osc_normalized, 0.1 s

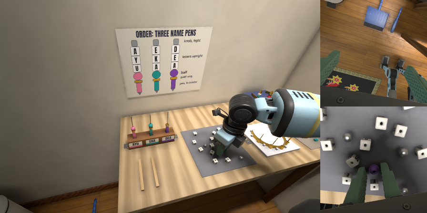R 435 -355 27, -1 0 -100, 26 -96 0, 25. L 489 381 245, 0 0 -100, 0 -100 0, 110. Base. Head -18 36. Camera 222 -27 465, 77 -25 -59, -31 -95 0

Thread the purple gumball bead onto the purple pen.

[-0.002, 0.001, -0.017, 0.000, 0.000, 0.000, 0.55, 0.000, 0.000, 0.000, 0.000, 0.000, 0.000, -1.00, 0.000, 0.000, 0.000, 0.000, 0.000]
